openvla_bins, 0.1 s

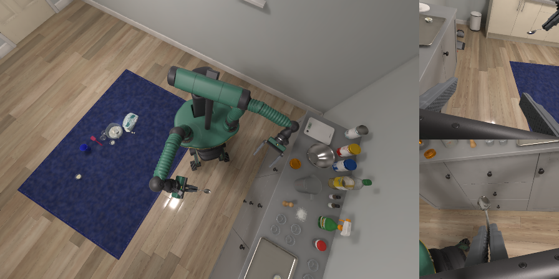R -88 292 947, 61 32 73, -21 95 -24, 6. L 337 127 1018, -56 77 30, -77 -62 17, 110. Base. Camera 2012, 4 -29 -95

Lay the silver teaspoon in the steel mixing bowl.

129 128 128 128 128 128 1 129 128 128 128 128 128 255 136 141 135
